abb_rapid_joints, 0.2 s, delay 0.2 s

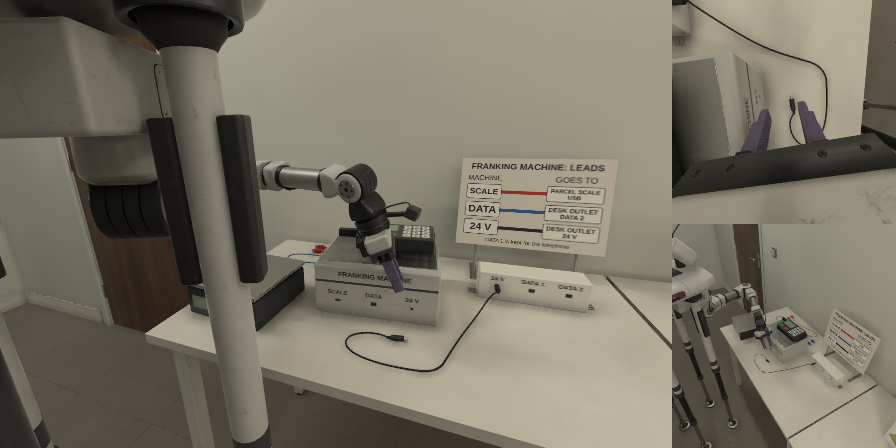R joints -5 88 91 132 103 71 149, 398 -399 142, -6 -38 -92, -99 14 0, 38. Torso joints 628. Base. Camera -203 -284 455, 96 2 -30, 1 -100 -2
MoveAbsJ [-4.5,88.3,91.0,131.8,103.2,70.6,149.1], vmax, fine, tool0;
g_MoveTo 38.3;
Set_torso [627.8];
Set_base [0.0,0.0,0.0];

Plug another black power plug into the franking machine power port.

MoveAbsJ [-4.9,83.2,99.2,130.9,110.9,66.0,153.9], vmax, fine, tool0;
Set_torso [626.1];
Set_base [-0.1,-0.1,0.0];
